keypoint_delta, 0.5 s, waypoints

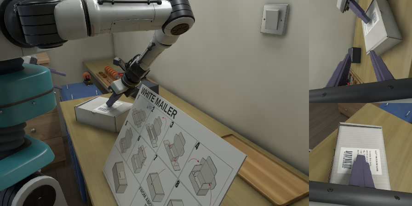R -204 404 994, -57 71 42, 59 0 80, 0. L -421 317 1055, 91 37 19, -26 87 -43, 50. Base. Camera 494, -1 38 93, 100 3 0

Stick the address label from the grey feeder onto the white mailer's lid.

R480504469501501501501501501 L483492513500499500500499500
